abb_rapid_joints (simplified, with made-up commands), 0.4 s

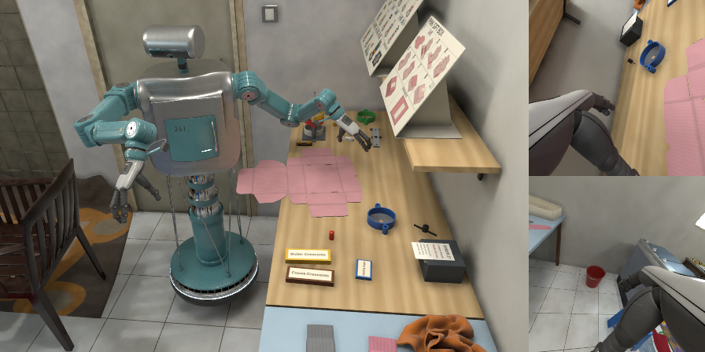R joints 96 17 -74 69 44 -90 96, 682 -133 294, 22 21 -95, 72 -70 2, 96, tips 15 -17 120, 21 110 123, 4 111 122. L joints -25 36 65 125 30 -91 4, 223 648 172, -20 29 -94, -79 -62 -3, 96, tips 15 18 119, 21 -112 121, 4 -112 122. Torso joints 307. Base. Camera 1689 120 988, -84 9 -53, 13 99 -5
T_ROB_R: MoveAbsJ [96.3,17.3,-74.4,69.4,44.3,-90.1,96.0], v10, fine, tool0;
T_ROB_R: g_MoveTo 96.0;
T_ROB_R: Set_thumb [15.4,-17.1,120.5];
T_ROB_R: Set_index [20.8,109.6,122.7];
T_ROB_R: Set_middle [4.4,111.0,122.4];
T_ROB_L: MoveAbsJ [-25.2,36.5,65.1,125.3,30.3,-91.4,3.8], v10, fine, tool0;
T_ROB_L: g_MoveTo 96.0;
T_ROB_L: Set_thumb [15.3,18.4,119.3];
T_ROB_L: Set_index [21.4,-111.8,121.0];
T_ROB_L: Set_middle [4.0,-112.1,121.8];
Set_torso [307.1];
Set_base [0.0,0.0,0.0];

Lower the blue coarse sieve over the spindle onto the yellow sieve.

T_ROB_R: MoveAbsJ [96.3,17.4,-74.4,69.4,44.3,-90.1,95.9], v10, fine, tool0;
T_ROB_R: Set_thumb [15.4,-17.3,120.4];
T_ROB_R: Set_index [21.1,110.6,121.0];
T_ROB_L: MoveAbsJ [-11.3,47.0,41.8,111.2,21.4,-87.6,15.9], v300, fine, tool0;
T_ROB_L: Set_thumb [15.4,18.4,119.3];
T_ROB_L: Set_index [21.4,-111.1,120.9];
T_ROB_L: Set_middle [4.0,-111.5,121.7];
Set_base [-0.1,0.0,0.0];
